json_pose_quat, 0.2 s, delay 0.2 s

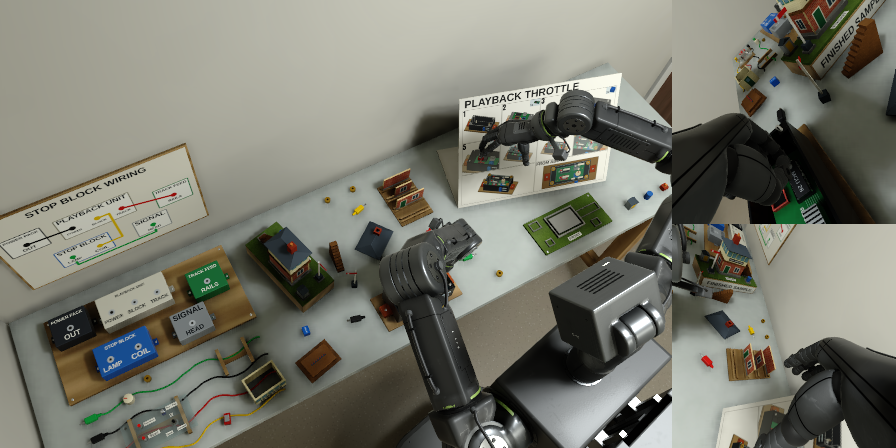R 473 -298 1112, 0 0 -100, 82 57 0, 81, tips 13 -10 103, 18 89 104, 3 90 105, -11 90 102, -24 88 86. L 421 5 907, 0 -1 -100, -18 -98 1, 0, tips 16 -49 92, 13 -57 104, 5 -36 58, -8 -34 52, -18 -33 47. Base. Camera 96 528 2256, 37 -32 -87, -63 -77 2
{"right": {"position": [0.473, -0.298, 1.112], "rotation": [0.001, 0.461, 0.887, 0.000], "gripper": 0.081, "thumb": [0.013, -0.010, 0.103], "index": [0.018, 0.089, 0.104], "middle": [0.003, 0.090, 0.105], "ring": [-0.011, 0.090, 0.102], "little": [-0.024, 0.088, 0.086]}, "left": {"position": [0.421, 0.005, 0.907], "rotation": [0.004, 0.996, -0.088, -0.001], "gripper": 0.000, "thumb": [0.016, -0.049, 0.092], "index": [0.013, -0.057, 0.104], "middle": [0.005, -0.036, 0.058], "ring": [-0.008, -0.034, 0.052], "little": [-0.018, -0.033, 0.047]}, "base": [0.000, 0.000, 0.000]}

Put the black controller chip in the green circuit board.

{"right": {"position": [0.473, -0.299, 1.111], "rotation": [0.000, 0.461, 0.887, 0.001]}, "left": {"position": [0.419, -0.005, 0.906], "rotation": [0.002, 0.996, -0.088, -0.001], "thumb": [0.016, -0.049, 0.093], "index": [0.020, -0.020, 0.083], "middle": [0.005, -0.036, 0.055], "ring": [-0.008, -0.034, 0.049], "little": [-0.018, -0.034, 0.044]}}
